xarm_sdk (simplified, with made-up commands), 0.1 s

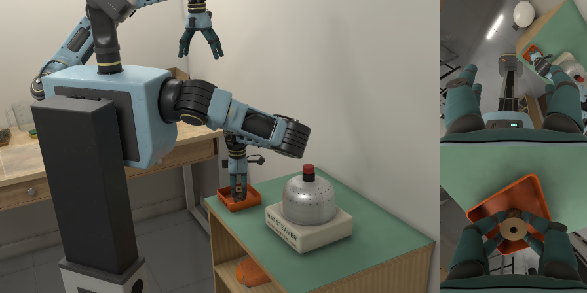R 395 -195 41, 0 1 -100, -93 -37 -1, 22, tips 19 -19 131, 19 19 131, -19 20 131, -19 -20 131. L 473 -46 495, 0 0 -100, 0 -100 0, 112, tips 19 66 131, 19 -66 131, -19 -66 131, -19 66 131. Base. Camera -893 -774 813, 82 41 -39, 42 -91 -6
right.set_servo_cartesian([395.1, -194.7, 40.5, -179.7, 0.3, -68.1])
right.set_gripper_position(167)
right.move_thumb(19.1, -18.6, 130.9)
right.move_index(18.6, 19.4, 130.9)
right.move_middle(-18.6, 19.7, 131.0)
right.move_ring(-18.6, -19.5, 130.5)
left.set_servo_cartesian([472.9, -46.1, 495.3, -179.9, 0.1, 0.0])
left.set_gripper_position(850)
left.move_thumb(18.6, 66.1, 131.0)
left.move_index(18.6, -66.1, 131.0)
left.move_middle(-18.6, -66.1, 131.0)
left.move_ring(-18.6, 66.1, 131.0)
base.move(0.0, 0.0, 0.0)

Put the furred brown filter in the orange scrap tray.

right.set_servo_cartesian([394.8, -194.8, 39.8, -179.6, 0.2, -68.1])
right.set_gripper_position(56)
right.move_thumb(19.0, -12.5, 129.1)
right.move_index(18.6, 9.6, 128.0)
right.move_middle(-18.6, 9.3, 127.7)
right.move_ring(-18.6, -10.5, 127.7)
left.set_servo_cartesian([473.0, -46.2, 495.2, -180.0, 0.1, 0.0])
base.move(0.1, 0.2, 0.0)
